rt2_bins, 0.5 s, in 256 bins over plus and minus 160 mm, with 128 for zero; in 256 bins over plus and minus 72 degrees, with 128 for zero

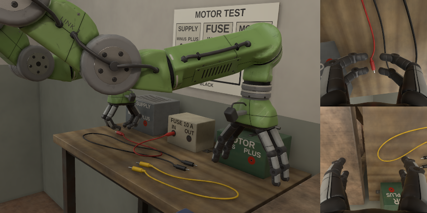R 424 -332 82, 0 0 -100, -1 100 0, 126, tips 18 -74 147, 18 74 147, -18 74 147, -18 -74 147. L 464 200 27, -2 -7 -100, -98 19 1, 23, tips 18 20 131, 18 -19 130, -18 -19 131, -18 19 130. Base. Camera -144 -673 336, 65 73 -21, 75 -66 4

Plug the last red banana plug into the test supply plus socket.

0 128 128 128 128 128 128 0 128 128 128 128 128 128 128 128 128 128 128 128 130 126 118 128 128 130 209 128 128 128 128 128 128 128 128 128 128 128 128 128 128 128
